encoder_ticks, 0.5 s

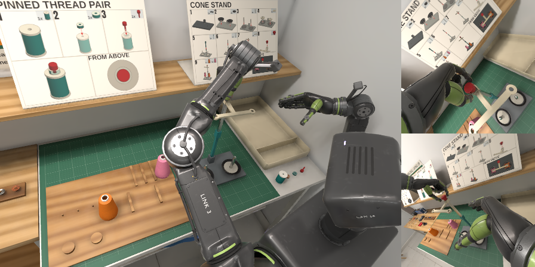R joints 26 51 37 127 98 -92 72, 358 -284 1183, 16 89 -42, 98 -18 0, 96, tips 15 -12 123, 21 106 124, 4 106 125, -13 107 122, -28 104 102. L joints 113 -1 -71 63 81 -85 34, 519 -117 1202, 1 0 -100, -85 53 -1, 17, tips 7 -24 125, 23 -68 125, 6 -44 69, -10 -42 62, -22 -41 56. Torso joints 379. Base. Camera 43 415 1681, 53 -48 -70, -56 -81 14
2343,2627,2469,3488,3162,996,2867,96,15,-12,123,21,106,124,4,106,125,-13,107,122,-28,104,102,3329,2038,1241,2764,2966,1077,2436,17,7,-24,125,23,-68,125,6,-44,69,-10,-42,62,-22,-41,56,379,0,0,2048

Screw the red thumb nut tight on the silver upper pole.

2343,2627,2468,3488,3161,996,2867,96,15,-12,123,21,106,124,4,106,125,-13,107,122,-28,104,102,3329,2038,1241,2764,2966,1077,2436,0,13,-42,120,18,-49,121,6,-44,69,-10,-42,62,-21,-41,56,379,0,0,2048
